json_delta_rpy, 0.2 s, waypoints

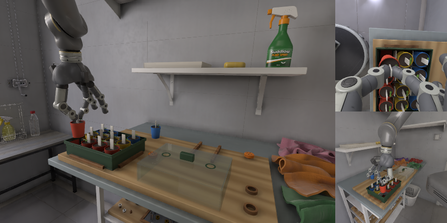R 284 370 166, 1 19 -98, 79 60 12, 0, tips 0 -12 175, 30 96 176, 0 9 177, -30 94 176. Base. Camera 326 -269 294, 42 89 -19, 91 -42 3

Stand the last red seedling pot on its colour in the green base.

{"arm": {"position": {"x": -0.1, "y": 1.1, "z": -7.1}, "thumb": {"thumb_x": 0.0, "thumb_y": 10.0, "thumb_z": -4.5}, "index": {"index_x": 0.0, "index_y": 0.6, "index_z": -0.3}, "middle": {"middle_x": 0.0, "middle_y": -15.6, "middle_z": -7.1}, "ring": {"ring_x": 0.0, "ring_y": 0.6, "ring_z": 0.0}}, "base": {"forward": -0.1, "left": 0.0, "turn_left": 0.0}}
